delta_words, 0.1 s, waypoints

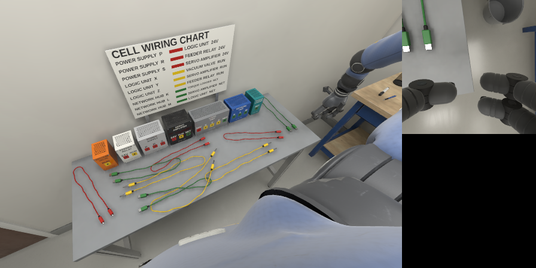R 672 693 666, 9 99 9, 96 -11 24, 24, tips 0 -25 158, 15 21 160, -15 21 160. Base. Head -26 52. Camera 828, 0 79 62, 100 1 0

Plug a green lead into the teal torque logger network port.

R left 122 down 56 away 13 tipnear 6 ccw 11 tipleft 5 close 2t500502500i500501500m500501500 E496501
